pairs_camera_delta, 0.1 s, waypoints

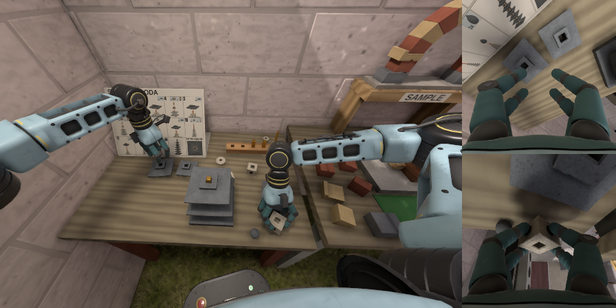R 144 211 488, 7 94 34, 99 -10 9, 27, tips 19 -21 130, 19 22 131, -19 24 130, -19 -23 131. L -274 0 580, 1 68 73, 78 45 -43, 36, tips 19 26 131, 19 -26 131, -19 -26 131, -19 26 131. Base. Camera 1251, 0 -68 -73

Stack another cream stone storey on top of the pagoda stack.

R: position x=-23 y=-34 z=-25 rotation rx=-0.2 ry=+0.0 rz=-0.1 grip=-14 thumb thumb_x=-1 thumb_y=+15 thumb_z=-5 index index_x=+0 index_y=-26 index_z=-11 middle middle_x=+0 middle_y=-27 middle_z=-11 ring ring_x=+0 ring_y=+27 ring_z=-11 | L: position x=-28 y=+9 z=+38 rotation rx=+0.5 ry=-0.7 rz=-0.5 grip=+1 thumb thumb_x=+0 thumb_y=+0 thumb_z=+0 index index_x=+0 index_y=+0 index_z=+0 middle middle_x=+0 middle_y=+0 middle_z=+0 ring ring_x=+0 ring_y=+0 ring_z=+0 | base forward=+0 left=+0 turn_left=+0.0
